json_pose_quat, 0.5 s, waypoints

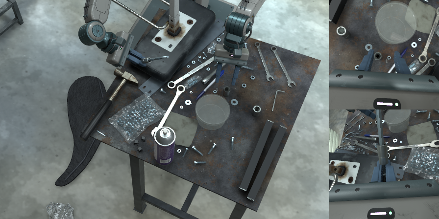R 666 140 146, -24 74 -62, 97 13 -22, 6. L 574 414 96, 51 12 -85, 32 -94 6, 46. Camera 1512 605 1671, -42 -19 -89, -44 90 2
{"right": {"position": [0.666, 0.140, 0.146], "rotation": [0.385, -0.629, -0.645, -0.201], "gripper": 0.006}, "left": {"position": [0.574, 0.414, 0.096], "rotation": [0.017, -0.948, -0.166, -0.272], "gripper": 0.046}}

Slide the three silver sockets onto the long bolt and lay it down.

{"right": {"position": [0.667, 0.139, 0.146], "rotation": [0.384, -0.629, -0.645, -0.203], "gripper": 0.000}, "left": {"position": [0.573, 0.427, 0.064], "rotation": [0.042, -0.945, -0.170, -0.275]}}
